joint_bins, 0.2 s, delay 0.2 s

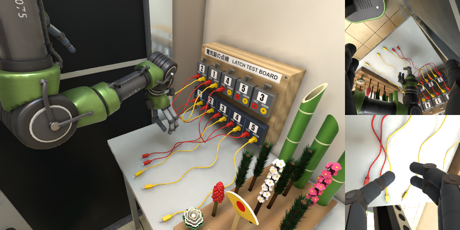R joints 41 -16 111 20 -92 91, 288 -416 924, -20 -29 -94, -63 -69 35, 21, tips 0 -20 145, 12 19 147, -12 19 147. L joints -60 -2 140 -25 -94 -144, 309 -91 1183, 8 -21 -97, 96 -26 14, 126, tips 0 75 145, 12 -74 147, -12 -74 147. Torso joints 797. Base. Camera -282 -404 1370, 83 -4 -56, -5 -100 0

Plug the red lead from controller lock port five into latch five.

137 150 76 151 130 171 43 128 128 128 128 128 128 128 128 128 128 128 128 128 128 128 255 128 128 128 128 128 128 128 128 128 128 128 128 128
